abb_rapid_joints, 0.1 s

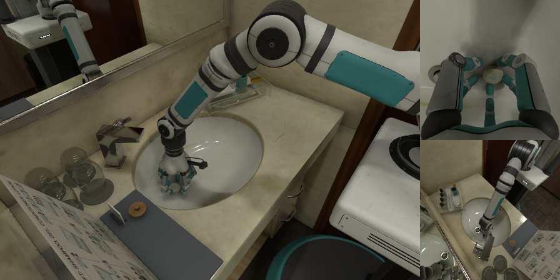R joints -17 65 78 12 37 -52, 638 215 670, -3 12 -99, 50 86 9, 51, tips 0 -33 146, 32 -11 147, 20 27 147, -20 27 147, -31 -10 147. Torso joints 643. Base. Camera 149 565 1416, 50 -54 -68, -76 -65 -4
MoveAbsJ [-17.5,65.5,77.6,11.8,36.9,-51.8], vmax, fine, tool0;
g_MoveTo 50.9;
Set_thumb [0.0,-33.1,146.3];
Set_index [31.9,-10.5,146.8];
Set_middle [20.1,27.2,146.8];
Set_ring [-19.8,26.8,146.7];
Set_little [-31.3,-10.2,147.2];
Set_torso [642.9];
Set_base [0.0,0.0,0.0];

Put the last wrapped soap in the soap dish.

MoveAbsJ [-16.9,66.1,77.1,8.6,38.5,-49.7], vmax, fine, tool0;
Set_thumb [0.0,-33.2,146.3];
Set_index [32.0,-10.5,146.7];
Set_middle [20.0,27.2,146.7];
Set_ring [-19.8,26.9,146.7];
Set_little [-31.4,-10.1,147.1];
Set_base [0.1,0.1,0.0];
